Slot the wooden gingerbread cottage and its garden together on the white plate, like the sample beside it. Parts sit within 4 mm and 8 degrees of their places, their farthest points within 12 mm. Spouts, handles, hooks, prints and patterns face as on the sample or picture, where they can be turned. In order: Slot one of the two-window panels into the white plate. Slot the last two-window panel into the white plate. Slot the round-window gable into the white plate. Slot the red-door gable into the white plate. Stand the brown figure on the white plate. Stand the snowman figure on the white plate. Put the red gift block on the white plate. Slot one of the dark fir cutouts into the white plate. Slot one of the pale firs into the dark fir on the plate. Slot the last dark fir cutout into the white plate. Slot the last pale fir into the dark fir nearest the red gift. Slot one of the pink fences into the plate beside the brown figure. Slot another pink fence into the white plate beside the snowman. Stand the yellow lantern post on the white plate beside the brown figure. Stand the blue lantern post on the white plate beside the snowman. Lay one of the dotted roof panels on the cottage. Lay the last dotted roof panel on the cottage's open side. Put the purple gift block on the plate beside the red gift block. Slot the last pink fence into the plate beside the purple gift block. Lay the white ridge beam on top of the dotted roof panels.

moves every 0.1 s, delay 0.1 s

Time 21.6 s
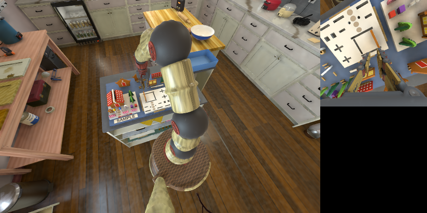C561 R472674399499600499401499514021e508543321

R509494521500520500500
R509496521501520500500
R509498521501519499500
R509497521501519499500
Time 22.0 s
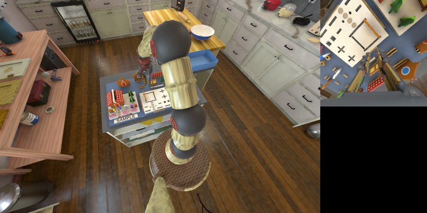C561 R476672408499600500409499542021e509544326

R509498521500520500500
R509499521500520500500
R509501521500519500500
R508502520501519500500
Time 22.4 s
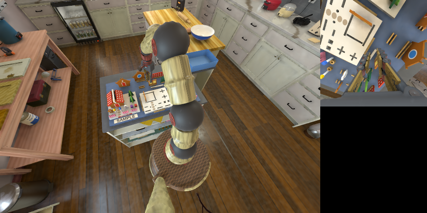C561 R480673418500600499425500566021e510547332

R508503519501520500500
R508504518501520500500
R507506517500520500500
R506509515500519500500
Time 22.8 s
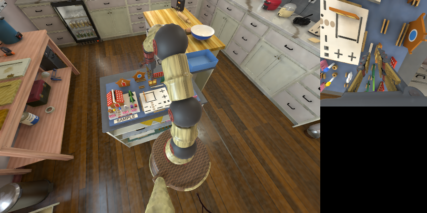C561 R483675426500600500447500585021e510551338

R505511513501518500500
R504513508501514500500
R502513502501509500500
R500508499
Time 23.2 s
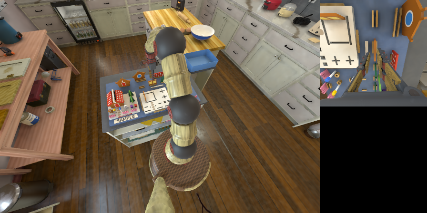C561 R485681431500600500469500595021e510556343

hold
hold
R500498498500500500500
R500499499
R499503501
